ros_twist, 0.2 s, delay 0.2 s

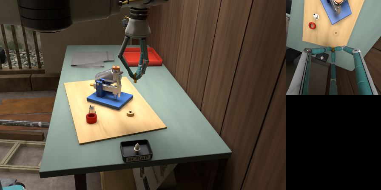R 646 -130 213, 0 0 -100, 98 -18 0, 10, tips 0 -12 199, 9 5 199, -9 5 199. Camera 403 -923 562, 29 84 -46, 95 -30 5

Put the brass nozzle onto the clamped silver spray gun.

twist: {linear: {x: -0.052, y: 0.215, z: 0.047}, angular: {x: 0.00, y: 0.00, z: 0.00}}
gripper: {position: 0.000}
thumb: {thumb_x: 0.000, thumb_y: 0.000, thumb_z: 0.000}
index: {index_x: 0.000, index_y: 0.000, index_z: 0.000}
middle: {middle_x: 0.000, middle_y: 0.000, middle_z: 0.000}
